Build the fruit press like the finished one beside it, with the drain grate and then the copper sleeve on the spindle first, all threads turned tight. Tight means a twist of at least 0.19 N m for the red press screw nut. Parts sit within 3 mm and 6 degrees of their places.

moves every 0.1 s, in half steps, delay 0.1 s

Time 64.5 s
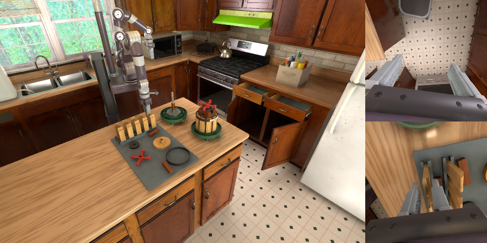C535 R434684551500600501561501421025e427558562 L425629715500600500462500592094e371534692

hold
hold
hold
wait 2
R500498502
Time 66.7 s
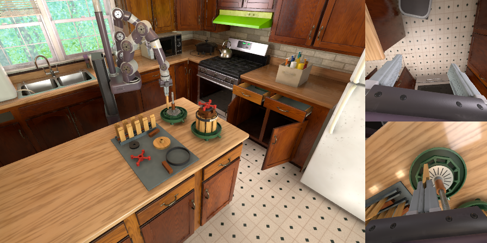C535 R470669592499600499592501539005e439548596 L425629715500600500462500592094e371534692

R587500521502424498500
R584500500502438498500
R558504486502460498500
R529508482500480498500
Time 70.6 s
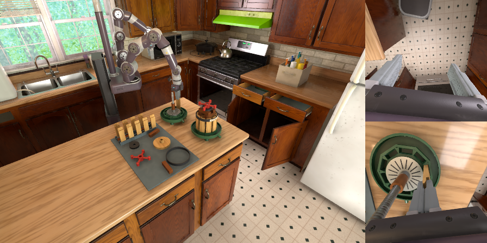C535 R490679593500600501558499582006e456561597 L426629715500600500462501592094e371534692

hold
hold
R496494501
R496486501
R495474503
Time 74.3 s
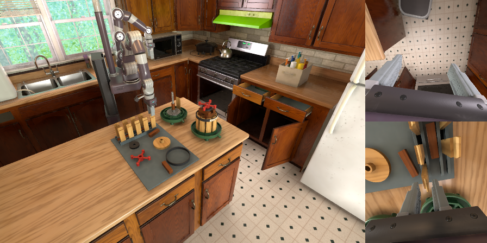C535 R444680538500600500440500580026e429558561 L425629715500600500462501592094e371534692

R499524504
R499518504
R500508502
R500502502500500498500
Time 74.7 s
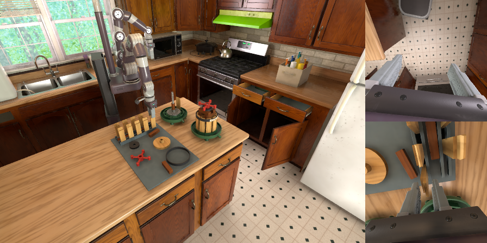C535 R445684539500600500439500579026e431561559 L425629715500600500462500592094e371534692

R500500502500500498474
hold
hold
hold
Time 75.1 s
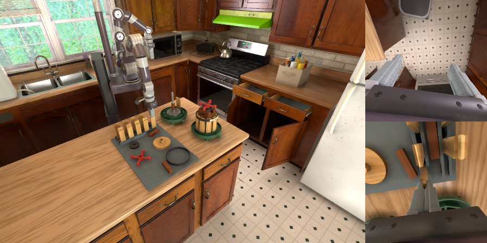C535 R445685539500600500439500579005e431561558 L425629715500600500462501592094e371534692

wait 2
R498496502
R498490502
R500482502
R501468504
R505454507500498500500
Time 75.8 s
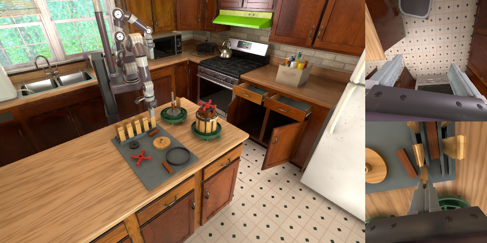C535 R445683538500600500439500579005e430560559 L425629715500600500462500592094e371534692

R520450521500492500500
R542454534500484500500
R565466549500470500500
R586476556502456500500
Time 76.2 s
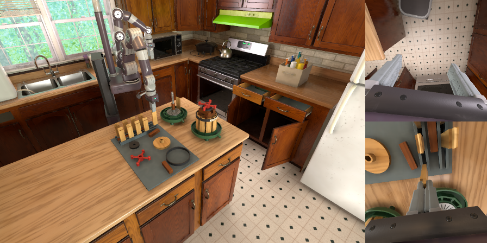C535 R449674542500600500435500576005e430554567 L425629715500600500462500592094e371534692

R600484559502448500500
R605490560502444498500
R606494558500442498500
R604496558500442498500
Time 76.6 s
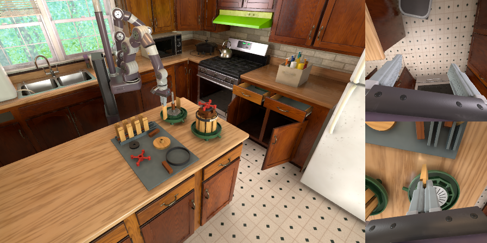C535 R469670554499600500412499548005e439553575 L425629715500600500462500592094e371534692

R600496557502444498500
R591496559502444498500
R574498565500442498500
R555498576500444498500
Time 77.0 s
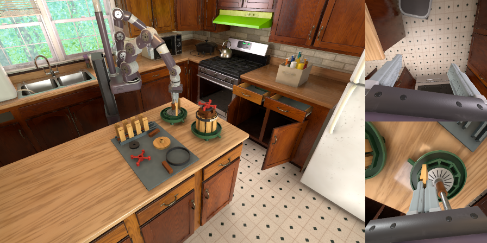C535 R490669565499600500400499509005e450558582 L426629715500600500462500592094e371534692

R531498583502452498500
R511498582502460498500
R493502560500474498500
R482508533500486498500
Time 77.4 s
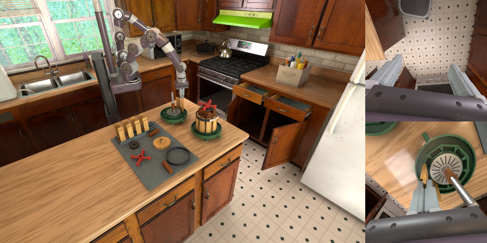C535 R498669582499600500403499474005e454559591 L426629715500600500462500592094e371534692

R485514511
R493516503
hold
R500502500
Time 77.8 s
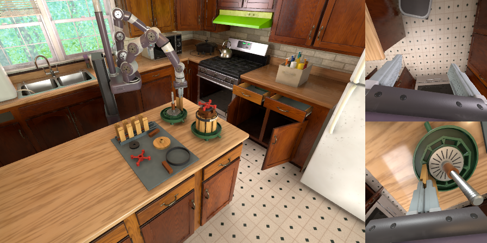C535 R496672586500600500405500468005e454559593 L425629715500600500462501592094e371534692

hold
hold
hold
hold
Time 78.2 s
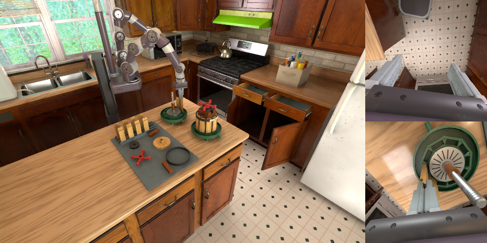C535 R496672586500600500405500468005e455559593 L426629715500600500462501592094e371534692

R496498499
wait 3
R496498501
R495502503
R495506503502502500500
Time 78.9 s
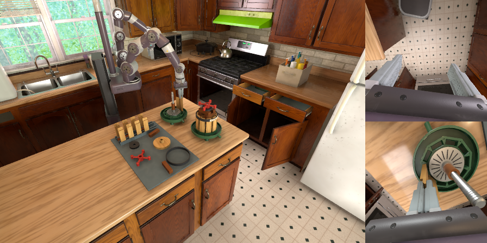C535 R496672586500600500405500468005e454559593 L426629715500600500462501592094e371534692

R496508501
R496510499
R498510500
R498510500
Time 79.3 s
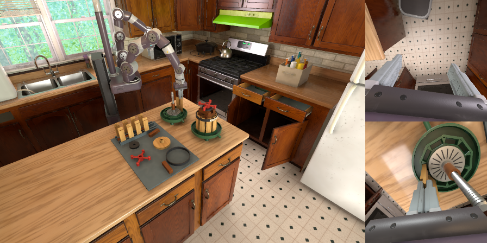C535 R495675586499600501405500469005e455560593 L426629715500600500462501592094e371534692

R498508502
R498508502
R498510500
R496510499
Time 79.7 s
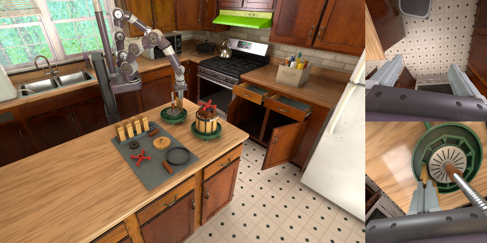C535 R495677586500600501405500469005e457562592 L426629715500600500462501592094e371534692

R496510499
R498508502
R498504502
R498502502
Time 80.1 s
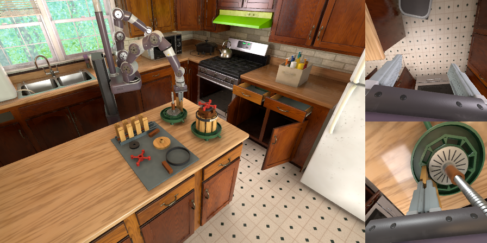C535 R495679586500600501405500469005e458564592 L426629715500600500462501592094e371534692

hold
hold
R498498500
hold
hold
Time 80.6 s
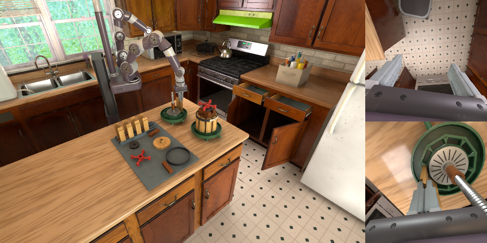C535 R495679586500600501405500469005e458564592 L425629715500600500462501592094e371534692

hold
R498498502500500500521
hold
hold
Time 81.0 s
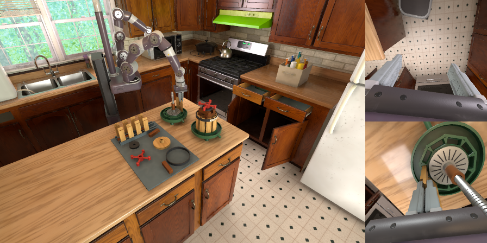C535 R495679586499600501405500469022e458564592 L426629715500600500462501592094e371534692

R498498500
R498496500
R496490499
R496482501
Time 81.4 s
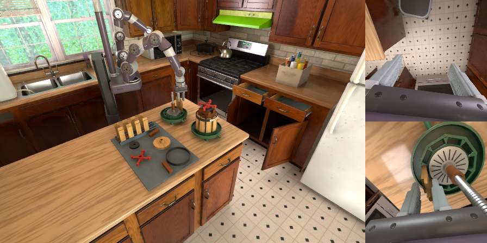C535 R496679586499600501405500469026e458564592 L426629715500600500462501592094e371534692

R500468502
R502466498
R505478489
R506492475
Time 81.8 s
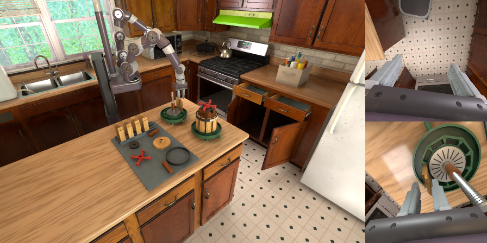C535 R496674585500600501405500469026e456560593 L426629715500600500462501592094e371534692

R503498458
R499498449
R488498442498506498500
R478498444498522498500
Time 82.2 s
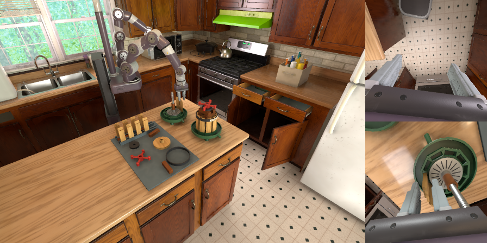C535 R497673576499600501405500469026e455561588 L426629715500600499462501592094e371534692

R466496449500550500500
R458498458500578502500
R452498467500602502500
R446500474500616502500
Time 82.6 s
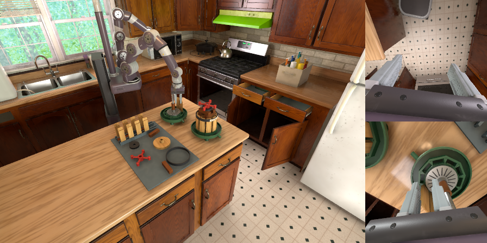C535 R490673566500600501401500512026e452560582 L426629715500600500462501592094e371534692

R436500476500620500500
R426500475500620502500
R418500474500620502500
R414500471500620502500
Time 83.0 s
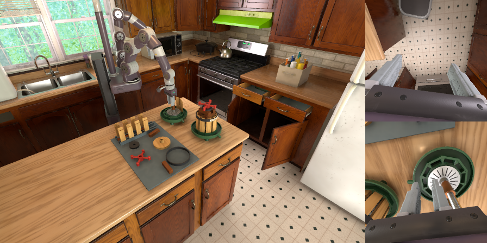C535 R476674561500600501446499584026e446557578 L426629715500600500462501592094e371534692

R412502470500620502500
R412502470500620502500
R412502472500620502500
R412502472500620502500
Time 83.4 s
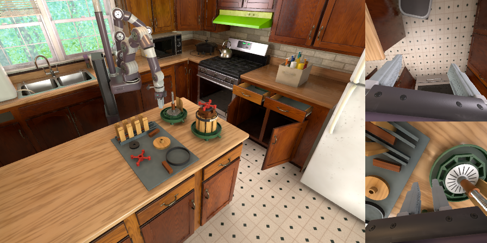C535 R458674554501600501530499595026e436554574 L425629715500600500462501592094e371534692

R412502472502620502500
R412502470500620502500
R412502472499620504500
R418504474499620504500
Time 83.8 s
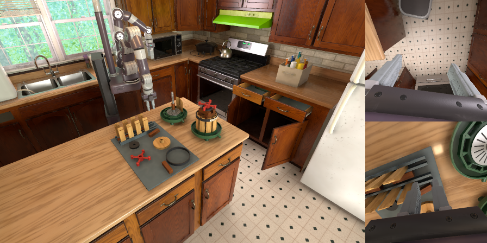C535 R440675548501600501593499537026e426553569 L425629715500600499462501592094e371534692

R426504475500620502500
R437504480500618502500
R452506485500612502500
R469508491500596502500
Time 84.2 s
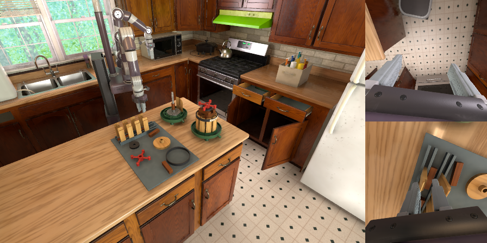C535 R426676543501600501588500453026e418553564 L425629715500600500462501592094e371534692

R485510495500564502500
R494510499500536502500
hold
hold
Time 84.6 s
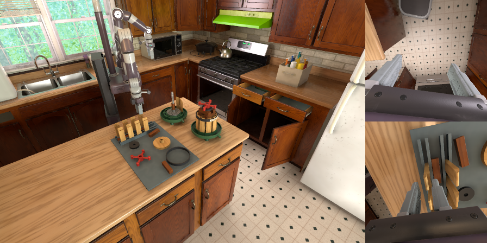C535 R423678542500600501561501421026e416554561 L425629715500600500462501592094e371534692

hold
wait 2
R500500502
R502500502
hold
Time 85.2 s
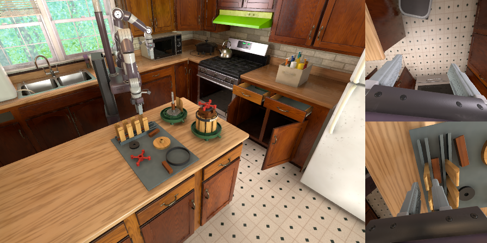C535 R423678542500600501561501421026e416554561 L425629715500600500462501592094e371534692

hold
hold
R500506502
R498514502
R498520502
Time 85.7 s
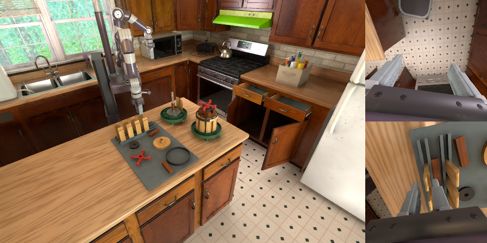C535 R423679542500600501561501421026e416555561 L425629715500600500462501592094e371534692

R498524500
R498520500
R498510500498502500500
R500502502
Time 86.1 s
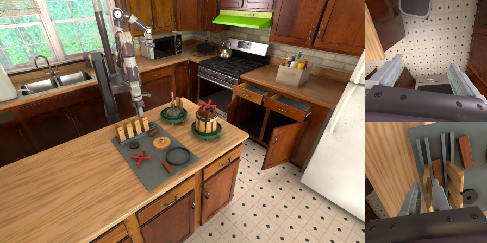C535 R423684542500600501561501421026e417559557 L425629715500600500462501592094e371534692

R499498504500500500474
hold
hold
hold
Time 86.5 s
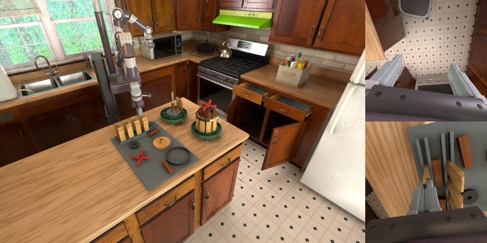C535 R422684542500600501561501421005e417559557 L425629715500600500462501592094e371534692

hold
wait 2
R500494502
R500486502
R500472502
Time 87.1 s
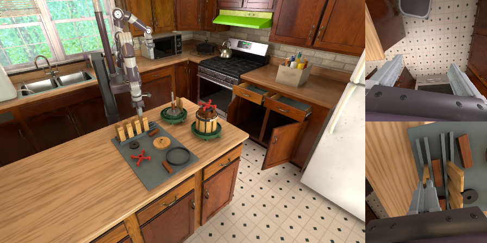C535 R423684542500600501561501421005e417559557 L425629715500600500462500592094e371534692

R503458505
R515452516500494500500
R531454527500482500500
R550464544500456500500
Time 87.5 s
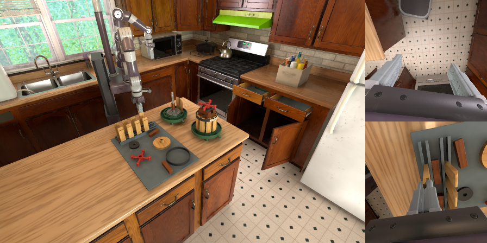C535 R425675544500600500563500423005e416553564 L425629715500600500462500592094e371534692

R563474559500430500500
R572484573502410498500
R576490582502398498500
R575492588502392498500
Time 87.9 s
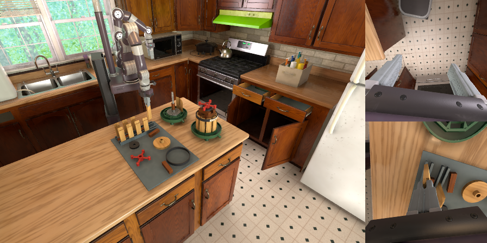C535 R438670557499600500594501466005e422548575 L425629715500600500462500592094e371534692

R574494590502390498500
R572496590502390498500
R575498588502390498500
R575498588502392498500
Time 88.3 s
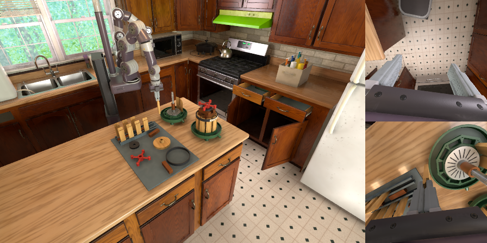C535 R454669575499600499590501543005e430547586 L425629715500600500462500592094e371534692

R573498588502392500500
R571496579502392500500
R569498568504398501500
R565500549504420499500
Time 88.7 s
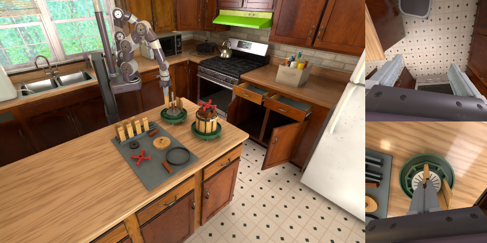C535 R469669591499600499534502594005e438549596 L425629715500600500462500592094e371534692

R561500532502442498500
R540508513502468498500
R520514502
R507514497
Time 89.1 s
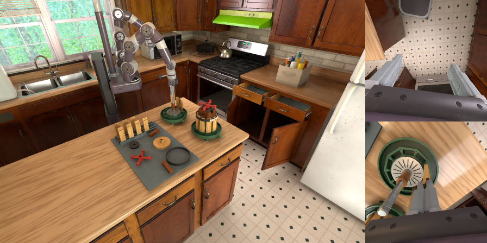C535 R479670597499600500499500600005e445552599 L426629715500600500462501592094e371534692

R500508498
hold
R496500501
hold
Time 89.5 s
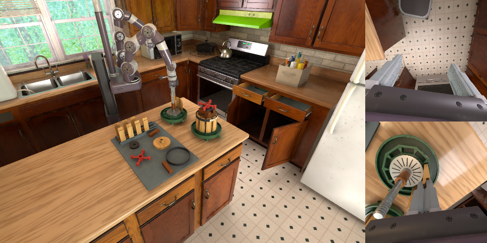C535 R480672597499600500499500600005e447554599 L425629715500600500462501592094e371534692

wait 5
R496498499
hold
R498498500
hold
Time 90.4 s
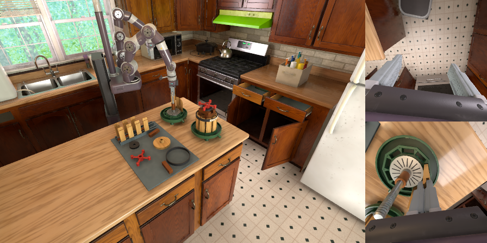C535 R480672597499600500499500600005e447554599 L425629715500600500462501592094e371534692

R498500500
R498502500
R498506500
R498508500
R498510500
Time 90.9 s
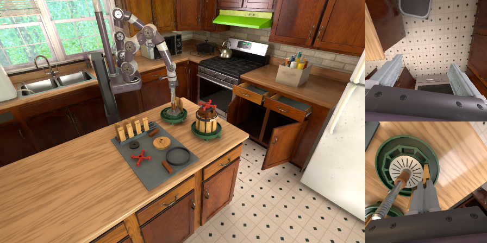C535 R480673597499600500499500600005e447554599 L425629715500600500462501592094e371534692

R498510502
R498510502
R498510500
R498510500
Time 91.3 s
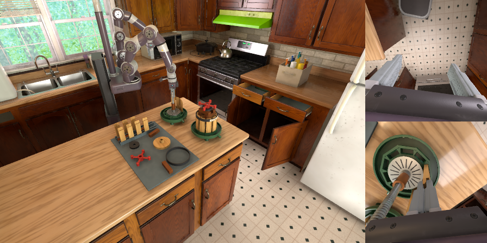C535 R480676597499600500499500600005e449556599 L426629715500600500462501592094e371534692

R498510500
R498508500
R498508500
R498508502
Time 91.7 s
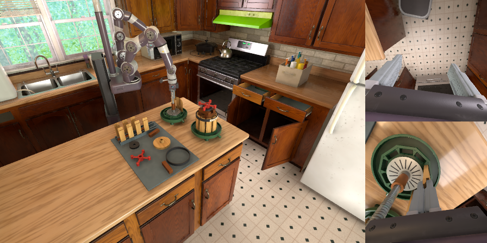C535 R480678596499600500499500600005e451557599 L426629715500600500462501592094e371534692

R498506502
R498504502
hold
R498504500
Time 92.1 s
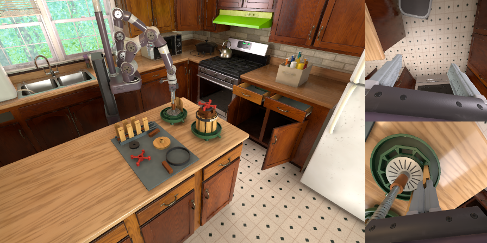C535 R480679597500600500499500600005e451558599 L425629715500600500462501592094e371534692

hold
hold
R500498500
hold
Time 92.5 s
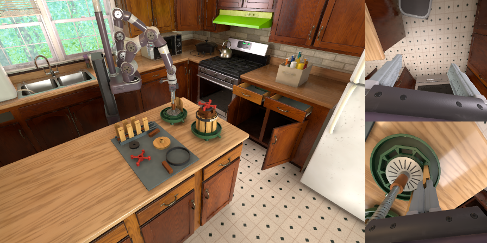C535 R480679597500600500499500600005e451558598 L425629715500600499462501592094e371534692

hold
hold
R498500500500500498521
hold
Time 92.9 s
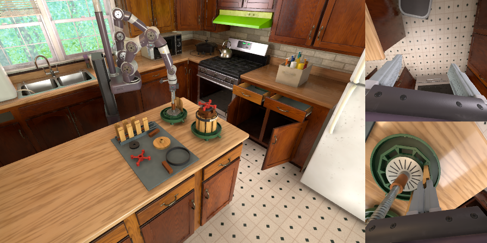C535 R480679597499600500499500600005e452558599 L425629715500600500462501592094e371534692

hold
hold
hold
R496494501
R496488501
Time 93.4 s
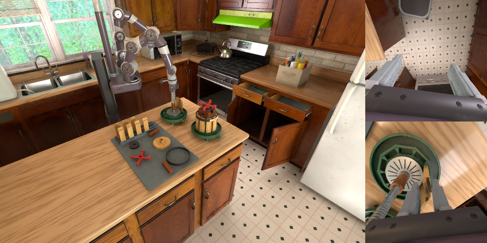C535 R480679596500600501499499600026e452558598 L426629715500600500462501592094e371534692

R491476494
R485464484
R468470458500498500500
R448488429500494500500
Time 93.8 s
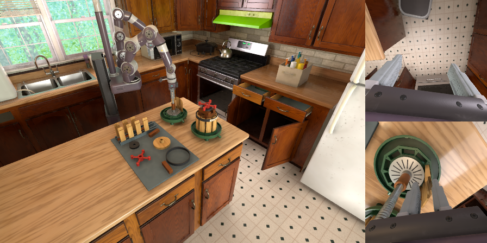C535 R479675595500600501499499600026e448555598 L426629715500600499462501592094e371534692

R434500408500488500500
R427504396500480502500
R422504389498472502500
R420502390498470500500
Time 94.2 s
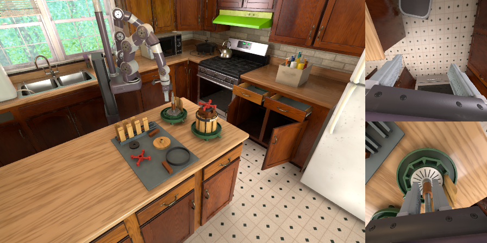C535 R467674578500600502490498600026e441552587 L425629715500600499462501592094e371534692

R420502390498468500500
R420504390498468502500
R420506390495466503500
R422506391496468501500
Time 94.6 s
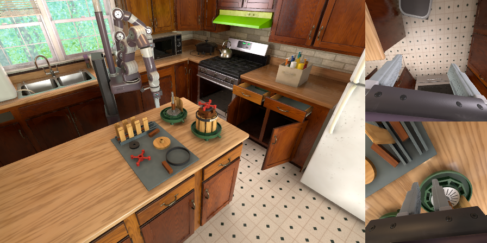C535 R451675555501600502468498595026e431553572 L425629715500600499462501592094e371534692

R428506400498468502500
R437506414498468502500
R454508441496474501500
R473512465498482502500
